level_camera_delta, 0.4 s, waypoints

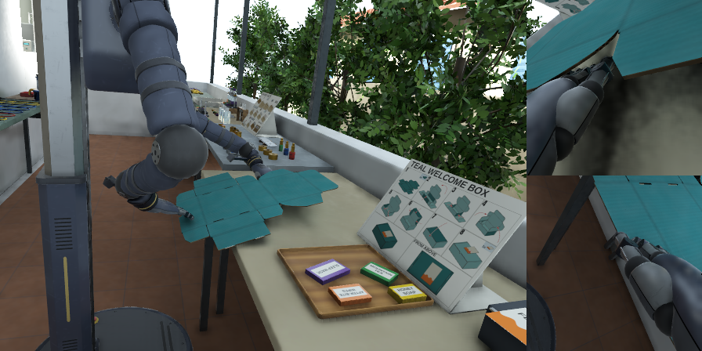R -249 481 932, 4 100 8, 47 -9 88, 29, tips 55 104 74, 26 144 97, 4 153 102, -18 145 97, -40 122 85. L 62 466 1302, 23 93 -29, -57 37 73, 28, tips 55 -104 75, 26 -141 100, 4 -153 102, -18 -145 97, -40 -122 86. Base. Camera 1234, 3 28 96, 99 -11 0

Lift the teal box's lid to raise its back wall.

R523463512507500496499t500500500m500501500r500500500l500500500 L508501487500502500499t500500501i500498496m500500500r500500500l500500500
